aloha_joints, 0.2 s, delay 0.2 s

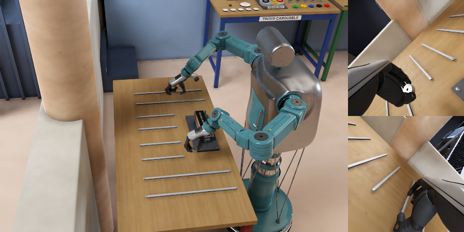R joints 89 70 -93 116 52 -58 58, 509 -321 85, 0 0 -100, 100 -1 0, 32, tips 15 14 109, 16 79 110, 6 43 74. L joints 100 48 -101 123 49 -74 83, 493 171 108, 0 0 -100, -100 0 0, 20, tips 16 -28 124, 22 -63 125, 4 -64 126. Torso joints 297. Base. Camera 819 1476 1333, -13 -78 -61, -99 15 2
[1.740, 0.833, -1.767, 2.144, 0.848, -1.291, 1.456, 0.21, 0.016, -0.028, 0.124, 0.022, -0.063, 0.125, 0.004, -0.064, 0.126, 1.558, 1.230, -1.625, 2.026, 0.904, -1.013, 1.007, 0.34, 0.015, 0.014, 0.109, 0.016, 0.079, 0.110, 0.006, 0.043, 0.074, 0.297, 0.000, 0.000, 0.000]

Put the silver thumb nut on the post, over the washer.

[1.763, 0.570, -1.713, 2.241, 0.900, -1.533, 1.717, 0.06, 0.016, -0.043, 0.120, 0.021, -0.056, 0.123, 0.004, -0.058, 0.123, 1.560, 1.231, -1.623, 2.027, 0.905, -1.014, 1.006, 0.34, 0.015, 0.014, 0.109, 0.015, 0.080, 0.110, 0.006, 0.043, 0.074, 0.297, 0.000, 0.000, 0.000]
